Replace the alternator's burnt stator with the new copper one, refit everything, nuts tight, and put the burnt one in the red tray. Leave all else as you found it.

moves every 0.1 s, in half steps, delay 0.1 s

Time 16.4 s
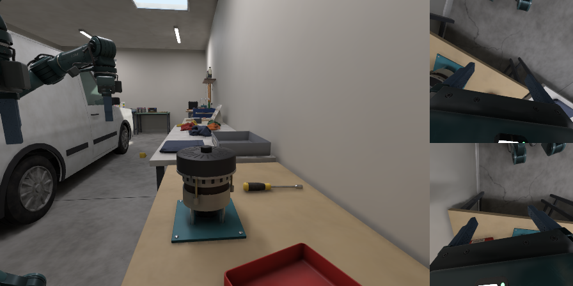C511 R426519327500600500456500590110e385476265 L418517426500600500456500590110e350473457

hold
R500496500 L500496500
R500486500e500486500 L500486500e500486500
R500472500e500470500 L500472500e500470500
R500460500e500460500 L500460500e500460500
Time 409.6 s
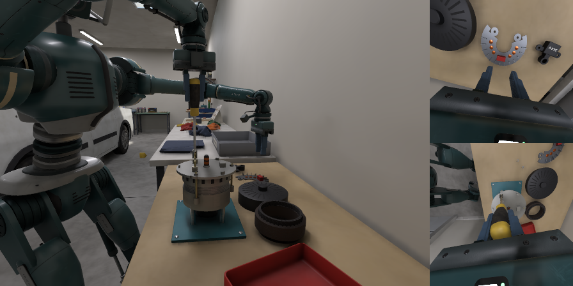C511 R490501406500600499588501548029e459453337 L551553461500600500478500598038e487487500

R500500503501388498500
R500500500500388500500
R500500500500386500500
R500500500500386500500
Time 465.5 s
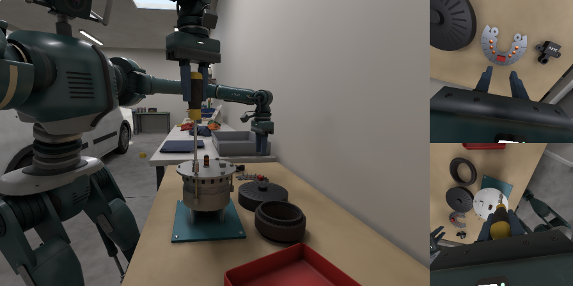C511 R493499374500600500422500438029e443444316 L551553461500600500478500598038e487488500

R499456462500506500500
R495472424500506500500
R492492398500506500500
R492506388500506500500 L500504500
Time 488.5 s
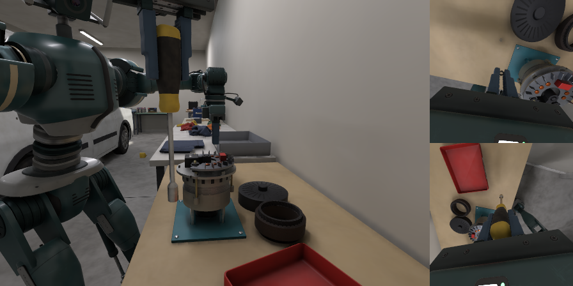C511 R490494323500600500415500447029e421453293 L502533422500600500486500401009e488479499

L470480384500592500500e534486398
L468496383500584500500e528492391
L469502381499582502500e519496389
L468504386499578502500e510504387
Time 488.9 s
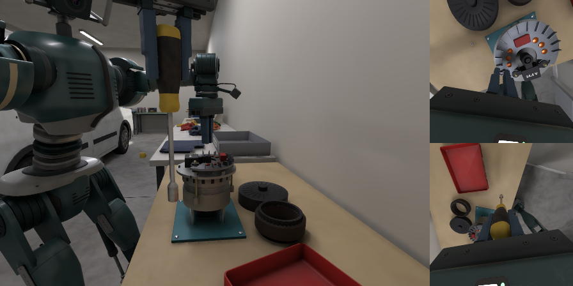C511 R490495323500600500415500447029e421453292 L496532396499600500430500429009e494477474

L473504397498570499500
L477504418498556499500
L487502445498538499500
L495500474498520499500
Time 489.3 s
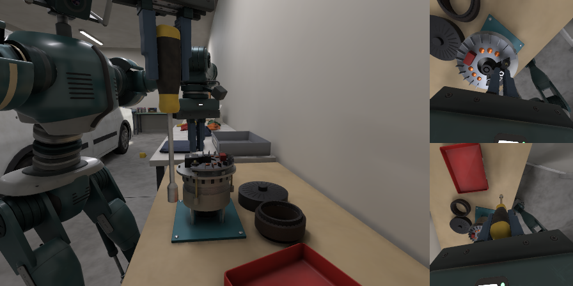C511 R490495323500600500415500447029e421453292 L491533381500600500410500457009e494478457

hold
hold
hold
L500512500
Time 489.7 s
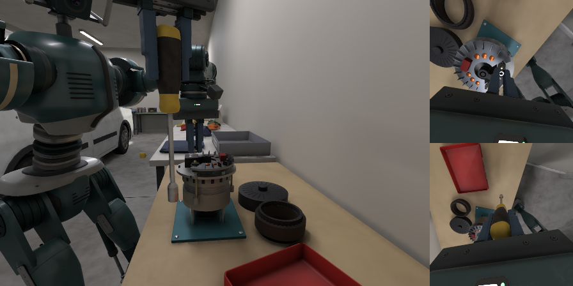C511 R490494323500600500415500447029e421453292 L491533380500600500408500460009e494478456

L500524500502498501500
L500524500
L500518500
L498516499
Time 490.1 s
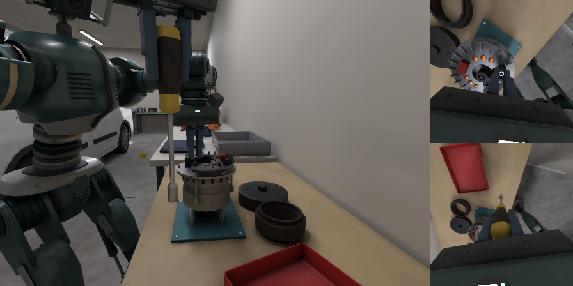C511 R490494323500600500415500447029e421453292 L491538380500600500409500459009e494480456

L498512499
L500506500
hold
hold
L500504500500536500500
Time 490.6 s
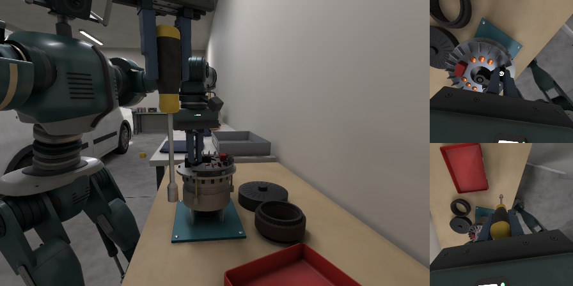C511 R489494323500600500415500447029e421453292 L491539380500600500409500459009e494481456

L500504500500572500500
L500504500500588500500
L500502500499584502500
L500498500499554502500
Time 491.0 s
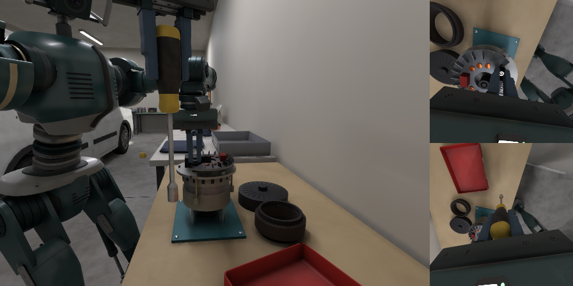C511 R489494323500600500415500447029e421453292 L491539380500600500400500507009e494481456

L500494500500520500500
hold
hold
hold
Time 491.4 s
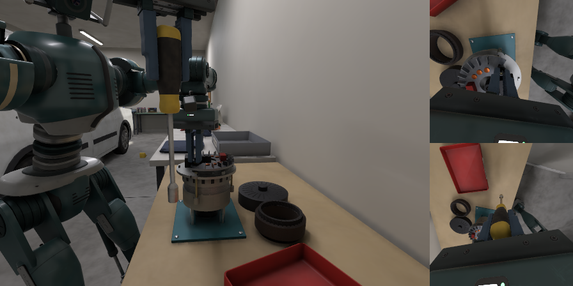C511 R490494323500600500415500447029e421453292 L491539380500600500403500523009e494481456

L500500500
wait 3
L500500500500500500510
L500500500500500500505
hold
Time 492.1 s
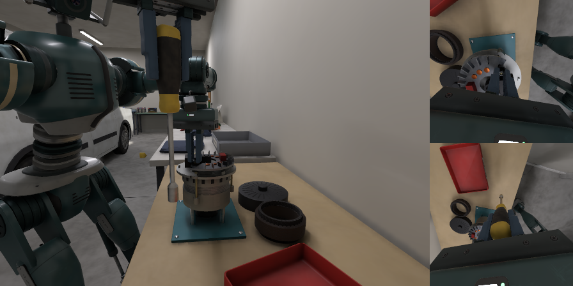C511 R490494323500600500415500447029e421453292 L491539380500600499403500523018e494481456

L499500502
hold
hold
L502472504
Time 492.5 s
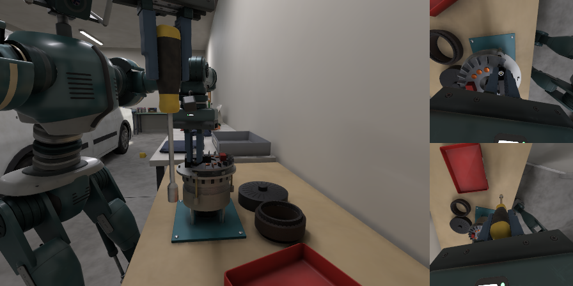C511 R490495323500600500415500447029e421453292 L491538380500600500403500523014e494481456

L506446512500498500506
L520440540500488500500
L535456574500476500500
L545480597500468500500
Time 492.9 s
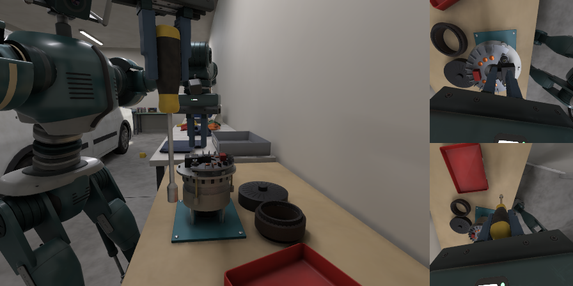C511 R490495323500600500415500447029e421453292 L496527391500600499401501511020e495476465

L546502605502466501500
L548514606502464501500
L548520606500462500500
L546532605500460500500
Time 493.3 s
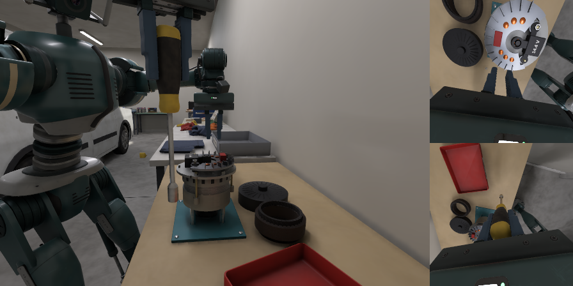C511 R490494323500600500415500447029e421453292 L507530414500600499401500484020e492478486

L543548595500460500500
L539570585502458501500
L531586569502456501500
L523602550501454498500
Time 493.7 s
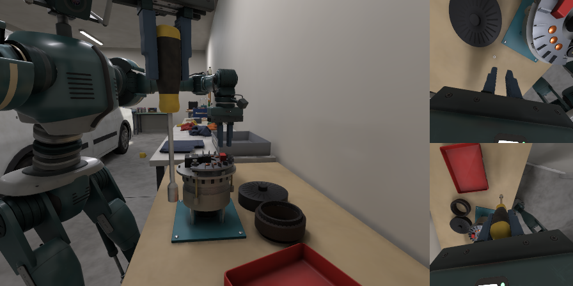C511 R490494323500600500415500447029e421453292 L514544430499600500410499457020e487485501

L516610532501456498500e491538516
L510612517500462500500
L504602508500468500500
L500580503501476498500
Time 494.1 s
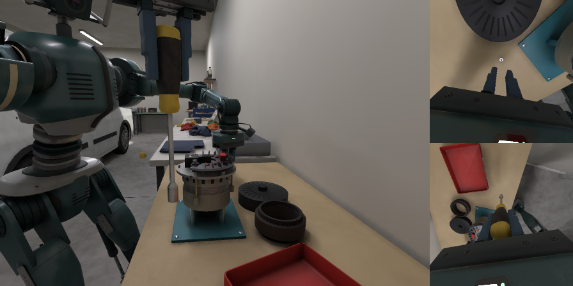C511 R490494323500600500415500447029e421453292 L516569435499600500428499431020e486494502

L500554500501484498500
L500526497498492499500
hold
L500500500
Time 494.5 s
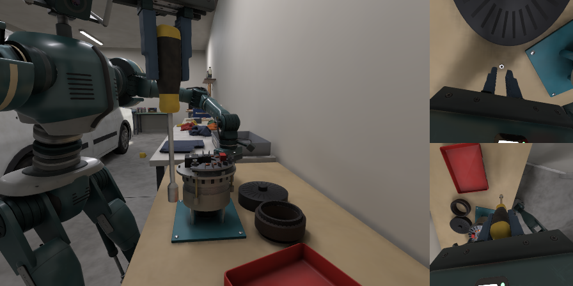C511 R490494323500600500415500447029e421453292 L516574435500600500432500427020e486498501

hold
L500502500
L500520500
L498538499
L498542499
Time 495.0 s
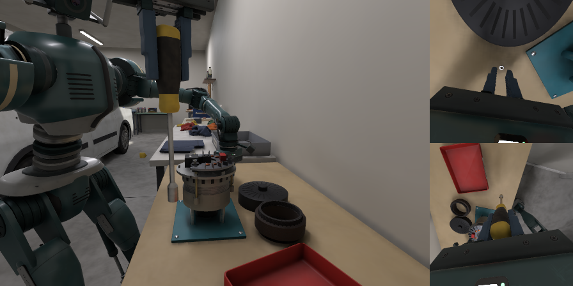C511 R490494323500600500415500447029e421453292 L516579434500600500432500427020e486499500

L500532500
L500516500
L500506500
hold
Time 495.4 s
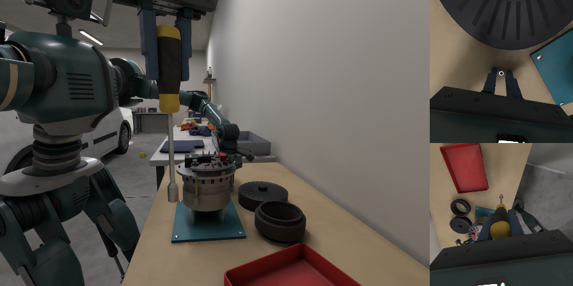C511 R490494323500600500415500447029e421453292 L516583434500600500432500427020e486502499

L500500500501500498480
hold
hold
hold
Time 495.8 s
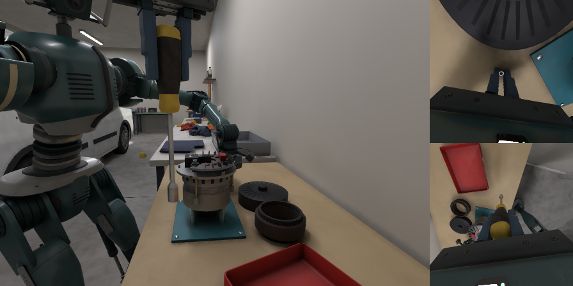C511 R490494323500600500415500447029e421453292 L516583434501600500431500427009e486502499

hold
hold
L500470500
L500436500
L501400498
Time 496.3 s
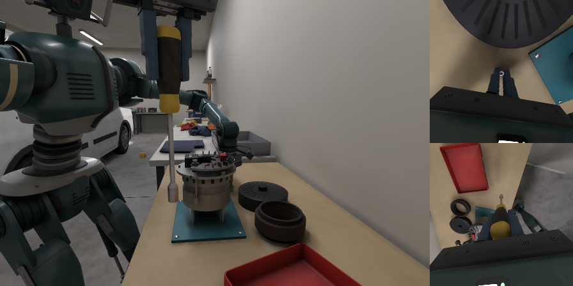C511 R490494323500600500415500447029e421453292 L516574434501600500431500427009e486499500

L498382499500500503500
L494372491e503438510
L484372481
L470382460500506500500
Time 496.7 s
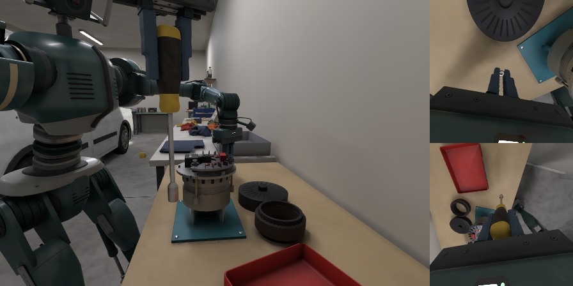C511 R490494323500600500415500447029e421453292 L515550432500600500431500427009e487487502

L456400439500516500500
L442426418502528501500
L431454405502536501500
L426478402500538500500
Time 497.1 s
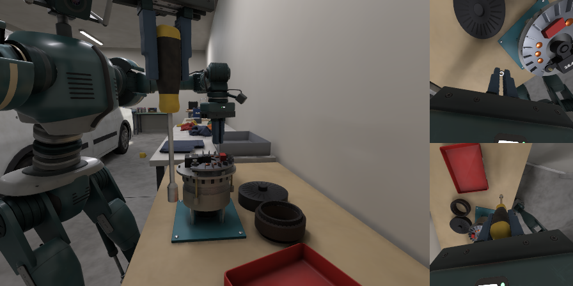C511 R490495323500600500415500447029e421453292 L500532413500600501417501444009e491480490

L431492405500532500500
L444500425499524502500
L461502448499516502500
L482502474499508502500
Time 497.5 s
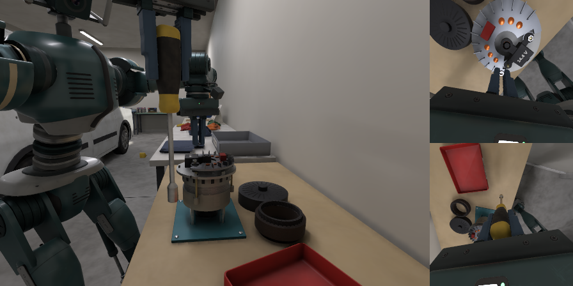C511 R490494323500600500415500447029e421453292 L490532399500600501409500459009e495479475

hold
L500502500
hold
hold
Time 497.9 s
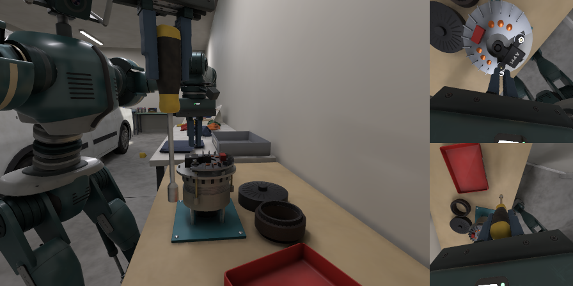C511 R490494323500600500415500447029e421453292 L489532399499600500409500459009e495480474

hold
L500512500
L500524500498498499500
L500526500
L500520500e500504500
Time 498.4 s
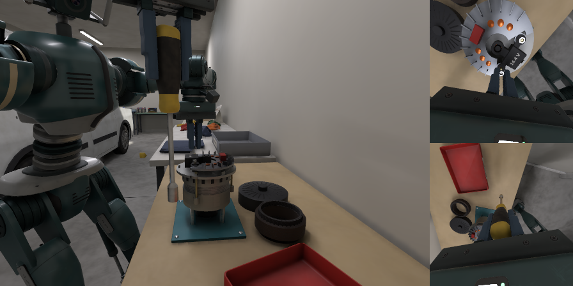C511 R490494323500600500415500447029e421453292 L489536398500600500409500458009e495482474

L500516500
L500512500
hold
hold
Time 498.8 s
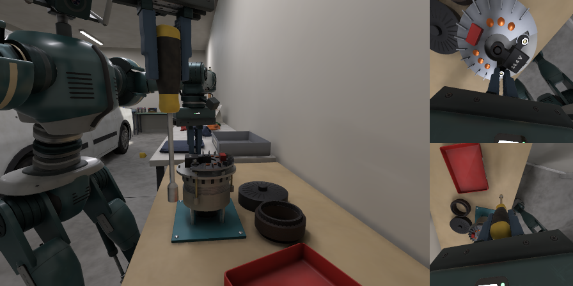C511 R490494323500600500415500447029e421453292 L489539399500600500409500458009e495482474

L500504500500538500500
L500504500500574500500
L500504500502588501500
L500502500502584501500
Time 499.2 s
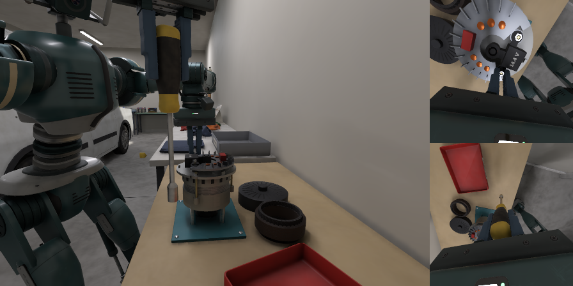C511 R489494323500600500415500447029e421453292 L489539399500600500400500491009e495482474

L500498500500554500500
L500494500500522500500
hold
hold
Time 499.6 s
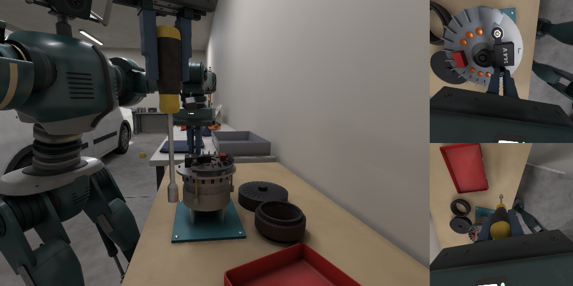C511 R490494323500600500415500447029e421453292 L489539399500600500403500524009e495482474

L500500500
hold
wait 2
L500500500500500500510
L500500500500500500505
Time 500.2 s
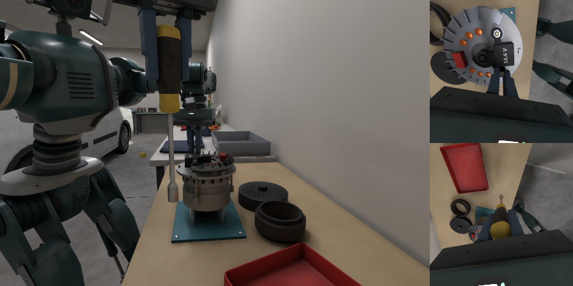C511 R490494323500600500415500447029e421453292 L489539399500600500403500524013e495482474

hold
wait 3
R500498510501476498500 L499468502
R502498521501448498500 L501436506500500500538
R503496532498424499500 L510422530500498500500
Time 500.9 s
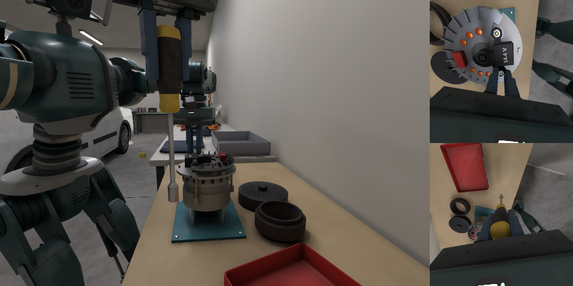C511 R490494325500600500426500432029e422453293 L490532399500600500403500524014e495479474

R504496541498406499500 L518432559
R505494546500396497500 L526480585500498500500
R505494546501392498500e524498515 L531530601500496500500
R505496546501394498500e525498516 L532562604
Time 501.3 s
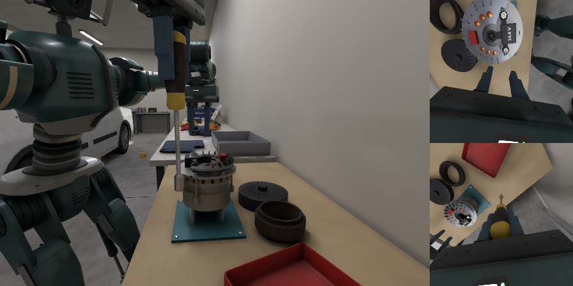C511 R490494333500600500481500402029e427454295 L494525413500600500402500522045e491478491

R507496548501392498500e525502516 L530570603500496500500
R505496546500392497500e528506516 L530570600
R503494545500392497500e527504518 L530570600502496501500
R505494544500392497500e527502518 L530566596
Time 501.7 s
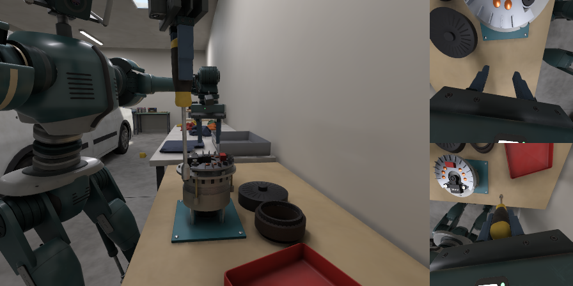C511 R492493343500600500557500418029e433454299 L501540435500600499402500519052e482485510

R506496545501390498500e529502522 L528564592500498500500
R506496545500394500500 L521546568500498500500
R503496545498394499500 L514532548
R503494545500390497500 L508516523
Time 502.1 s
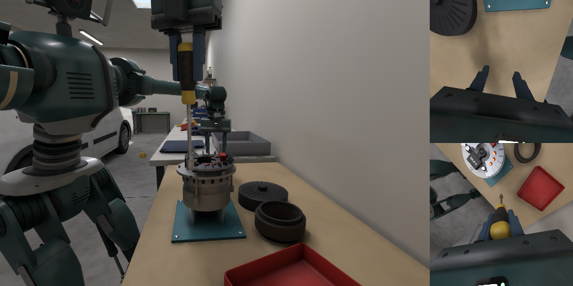C511 R493492354500600500600500495029e439456304 L506552453499600500402499518052e474488520

R505496544501392498500 L502504507
R506496545501394498500e522492527
R506496545500394497500e517482528
R503494545500392497500e521494528
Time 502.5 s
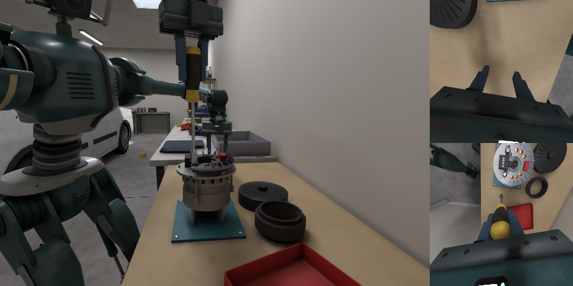C511 R494491363500600500579499561029e444455309 L507553454500600500402500518052e473488521

R503496545498392499500e523500530
R506496545498392499500e517488533
R506494545501392498500e517490530
R503498540501396498500e521504526
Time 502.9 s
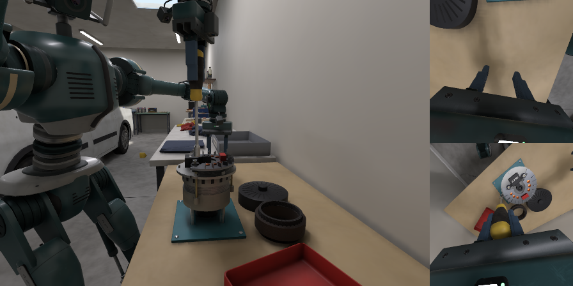C511 R495490374501600500501500600029e449454316 L507553454500600500402500518052e473489521

R503504530500404497500e520512520
R503508520498424499500e514510515
R502510511500448500500
R501508506500474500500
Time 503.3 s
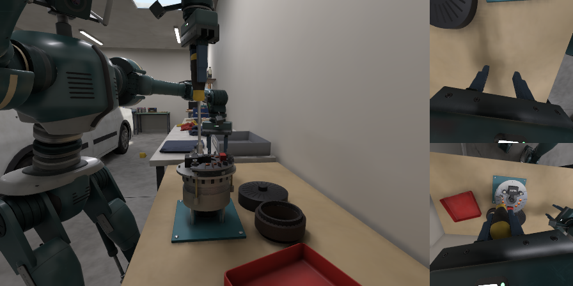C511 R495491379501600500450500586029e452456319 L507553454500600500402500518052e473489521

hold
R500500500500498500500
hold
hold
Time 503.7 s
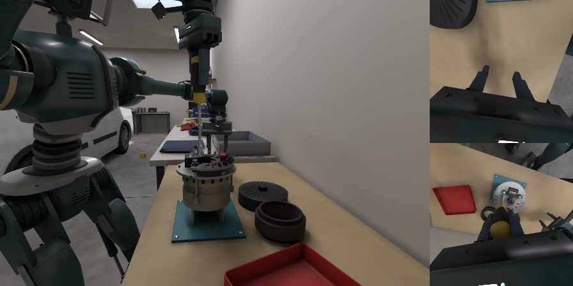C511 R495492379501600500443500582029e452456319 L507553454500600500402500518052e473488521

R485504506
R473510512
R480512510
R494514505
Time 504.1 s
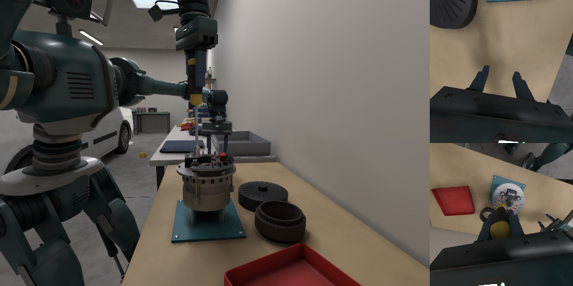C511 R492494381501600500443500582029e452457318 L507553454500600500402500518052e473488521

R500516500
R500514500
R500508500 L500500500
hold
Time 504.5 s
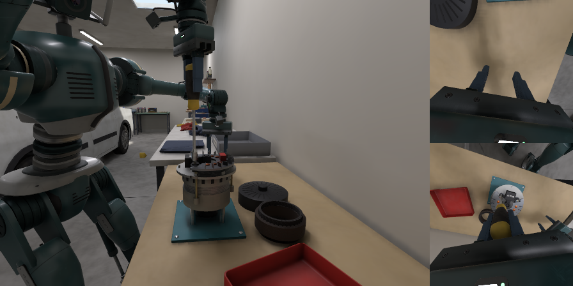C511 R492496381501600500443500582029e452458318 L507553454500600500402500518052e473488521

hold
R500506500500548500500
R500506500499594502500
R500506500499612502500
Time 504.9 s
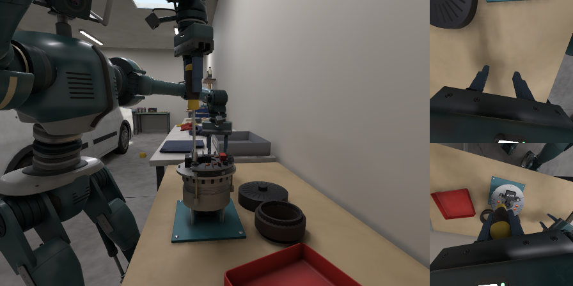C511 R492496381501600500464500593029e451457318 L507553454500600500402500517052e473489521

R498506499500614503500e492478501
R500508497500616503500
R498508499499616504500
R498508499499616504500e491478506
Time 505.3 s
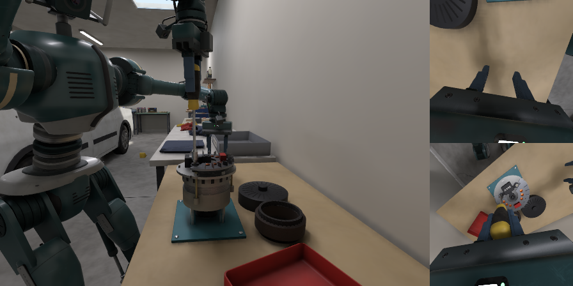C511 R492496381502600500546499589029e450452318 L507553454500600500402500518052e473488521

R498508499499616504500e488474506
R498508499499616504500
R498508499499616504500
R498508499499616504500
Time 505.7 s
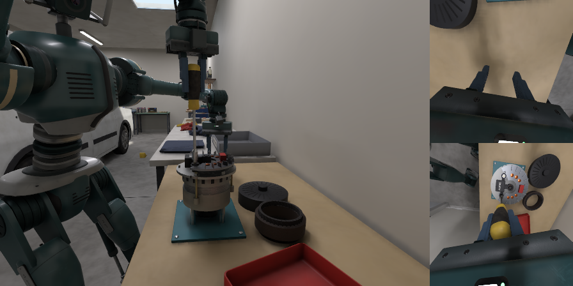C511 R492496381501600500597499524029e447447319 L507553454500600500402500518052e473489521

R496508499499616504500
R496508499499618504500e487474508
R497508500501616506500e486470512
R497508500501614506500
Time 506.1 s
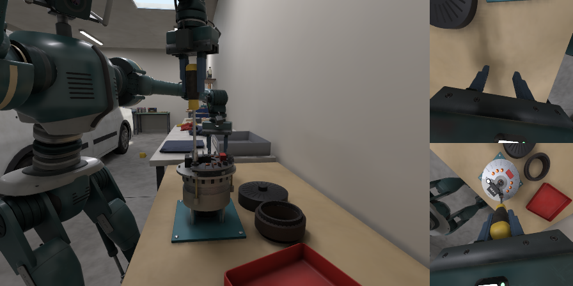C511 R492496380501600500582499443029e444441321 L507553454500600500402500518052e473488521

R497508500501616506500
R497508500501616506500
R497508500502614504500
R497508500499614504500e483470520
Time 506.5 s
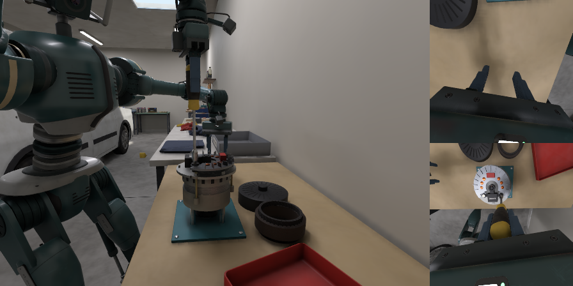C511 R492496380500600501511501401029e441436323 L507553454500600500402500518052e473488521

R499506502499616504500e482466524
R499504502499616504500
R498500499500614503500
R498500499500614503500
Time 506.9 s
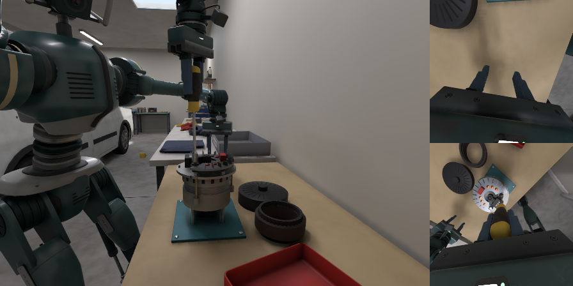C511 R491497380501600501425501434029e437429328 L507553454500600500402500518052e473488521

R498498499500614503500e479466534
R498498499499614504500e481472531
R498498499499606504500e490484520
R498490499500568503500
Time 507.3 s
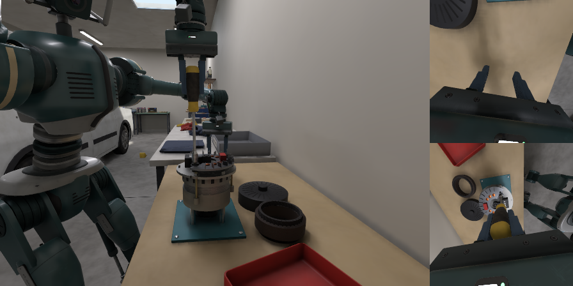C511 R491497380501600501401501511029e433424333 L507553454500600500402500518052e473488521

R498484499499516502500
R498486499497458500500
R502496501498412499500
R502500501501390498500
